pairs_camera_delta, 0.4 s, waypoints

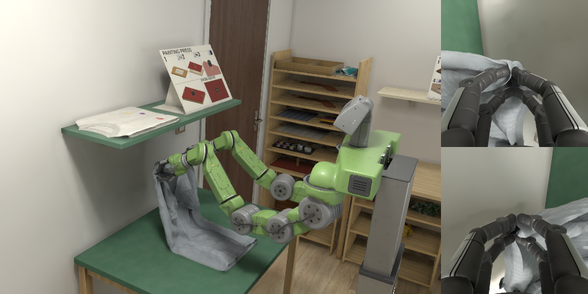R -151 51 2016, -76 33 56, 42 91 4, 0, tips 18 -4 147, 18 12 146, -18 8 148, -18 -7 147. L -258 108 1837, -76 33 56, -42 -91 -4, 0, tips 18 1 147, 18 -15 146, -18 -5 147, -18 4 147. Base. Camera 1854, 5 -94 -33

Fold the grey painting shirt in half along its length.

R: position x=-25 y=-6 z=+14 rotation rx=+0.0 ry=-0.1 rz=+0.1 grip=+1 thumb thumb_x=+0 thumb_y=+32 thumb_z=-23 index index_x=+0 index_y=-44 index_z=-31 middle middle_x=+0 middle_y=-46 middle_z=-35 ring ring_x=+0 ring_y=+44 ring_z=-35 | L: position x=-25 y=-6 z=+14 rotation rx=+0.0 ry=+0.0 rz=+0.2 grip=+1 thumb thumb_x=+0 thumb_y=-31 thumb_z=-23 index index_x=+0 index_y=+44 index_z=-29 middle middle_x=+0 middle_y=+42 middle_z=-34 ring ring_x=+0 ring_y=-43 ring_z=-35 | base forward=-24 left=+1 turn_left=+0.0
